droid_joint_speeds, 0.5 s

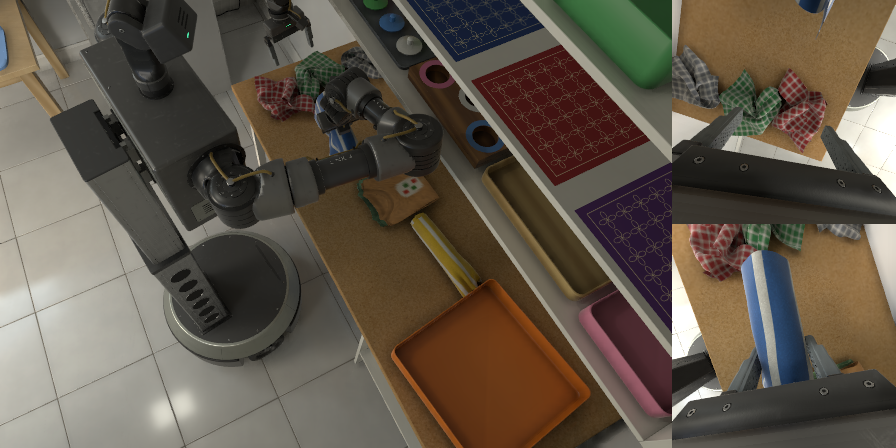R joints 94 22 -102 122 -63 -20 109, 470 -54 1017, 25 32 -91, 95 -26 17, 58. L joints 114 37 -122 118 -55 6 76, 495 219 1056, 10 -18 -98, -99 4 -11, 110. Torso joints 822. Base. Camera -63 -752 2175, 27 35 -90, 82 -57 2

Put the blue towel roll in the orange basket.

[-0.02, 0.10, 0.00, 0.08, 0.01, -0.03, 0.00, 0.60, 0.00, -0.01, 0.00, 0.00, 0.00, 0.00, 0.01, 0.00, 0.000, 0.000, 0.000, 0.000]
